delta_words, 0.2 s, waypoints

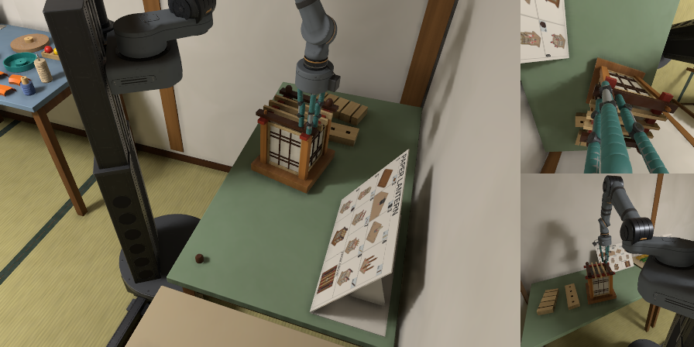R 148 745 1001, 0 100 0, -88 -1 -47, 32. Base. Camera 999, 0 69 73, 100 0 0

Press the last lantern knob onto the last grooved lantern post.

R up 1 tipaway 0 open 2
